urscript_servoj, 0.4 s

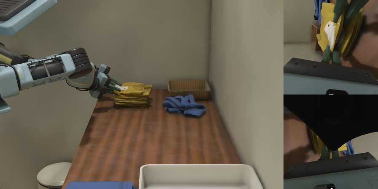R joints 129 -5 -120 75 -149 62 36, 695 78 80, 90 7 -42, 43 -25 87, 8. L joints 98 37 -69 84 52 -35 -68, 741 153 81, 75 -44 -49, -43 24 -87, 8. Torso joints 328. Base. Camera -116 -1616 649, 46 83 -30, 87 -49 -2
servoj([2.2501, -0.0944, -2.1002, 1.3041, -2.5951, 1.0812, 0.6259]) # right
rq_move(236) # right
servoj([1.7166, 0.6508, -1.2077, 1.4633, 0.9055, -0.6094, -1.1838]) # left
rq_move(237) # left
set_torso([0.328])
set_base([0.000, 0.000, 0.0000])

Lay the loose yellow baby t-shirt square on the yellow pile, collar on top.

servoj([2.2479, -0.0948, -2.1010, 1.3047, -2.5933, 1.0785, 0.6257]) # right
rq_move(239) # right
servoj([1.7173, 0.6521, -1.2081, 1.4629, 0.9079, -0.6096, -1.1861]) # left
rq_move(239) # left
set_base([0.000, 0.000, 0.0001])
